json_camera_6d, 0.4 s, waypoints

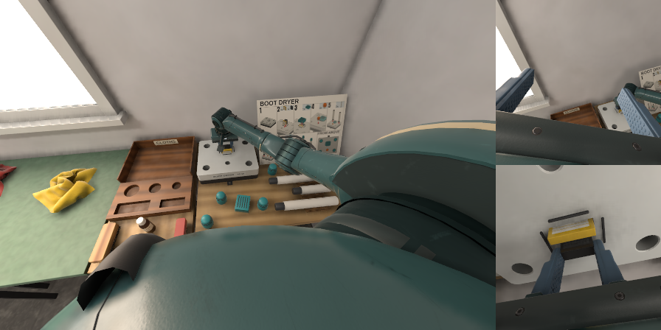R -104 -95 792, -6 35 93, -99 10 -10, 39. L -330 -141 118, 6 -64 76, 92 34 21, 110. Base. Head -32 50. Camera 1420, 0 -64 -77
{"right": {"position": [-0.104, -0.095, 0.792], "rotation": [0.125, 0.931, -0.344, -0.991, 0.098, -0.095], "gripper": 0.039}, "left": {"position": [-0.330, -0.141, 0.118], "rotation": [0.398, -0.685, -0.610, 0.915, 0.343, 0.212], "gripper": 0.110}, "base": [0.000, 0.000, 0.000], "head": [-0.552, 0.880]}

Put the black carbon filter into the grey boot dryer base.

{"right": {"position": [-0.104, -0.094, 0.793], "rotation": [0.125, 0.930, -0.345, -0.991, 0.098, -0.095], "gripper": 0.054}, "left": {"position": [-0.330, -0.141, 0.118], "rotation": [0.398, -0.686, -0.610, 0.915, 0.343, 0.211], "gripper": 0.110}, "base": [0.000, 0.000, 0.000], "head": [-0.552, 0.880]}
